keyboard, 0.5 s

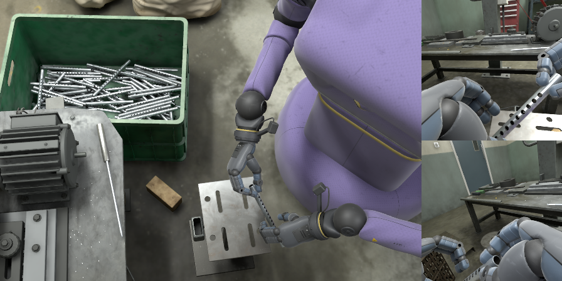R 127 1245 444, 48 58 -66, -81 0 -58, 1, tips 17 32 105, 26 49 106, 7 49 106. L 176 1284 373, -34 83 45, 80 1 59, 31, tips 17 -17 105, 26 -64 107, 7 -64 107. Camera 1730, 2 91 42, 100 -2 0

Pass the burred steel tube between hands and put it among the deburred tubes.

R> a60 r16 w90 i4 e5 l2 x1 L> d28 r46 s18 z5
